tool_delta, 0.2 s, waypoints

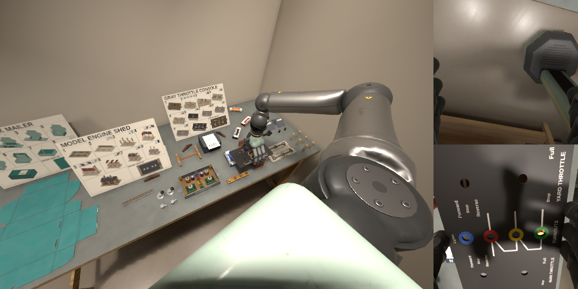R 193 634 497, 2 100 0, 44 -1 -90, 115, tips 0 -68 145, 23 65 147, 0 64 147, -23 65 147. L -548 358 -134, 0 100 0, 82 0 57, 126, tips 0 76 145, 23 -74 147, 0 -74 147, -23 -74 147. Base. Head -34 49. Camera 742, 0 75 66, 100 0 0

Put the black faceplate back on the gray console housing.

R446497499500499500485t500519503i500488502m500488502r500491502 L500500500500500500500 B500500500
